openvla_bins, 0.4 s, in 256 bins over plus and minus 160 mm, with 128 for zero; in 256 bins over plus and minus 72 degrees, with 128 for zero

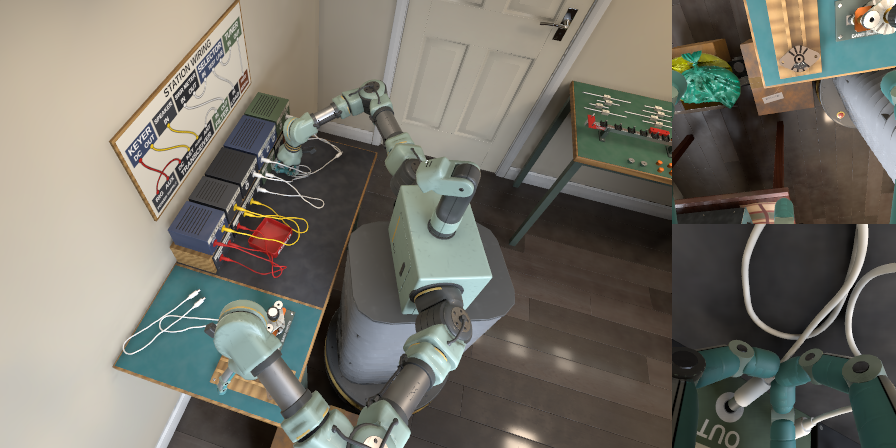R -197 -203 1544, -28 48 83, -15 83 -53, 0, tips 0 -12 133, 0 2 132, -10 4 132. L -166 304 847, -5 56 83, -6 -83 55, 142, tips 0 82 147, 71 -41 147, -71 -41 147. Base. Camera 1190, 5 -56 -83

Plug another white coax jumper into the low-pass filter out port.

122 129 130 128 128 128 1 128 128 128 128 128 128 128 128 128 128 128 128 128 128 128 255 128 128 128 128 128 128 128 128 128 128 128 128
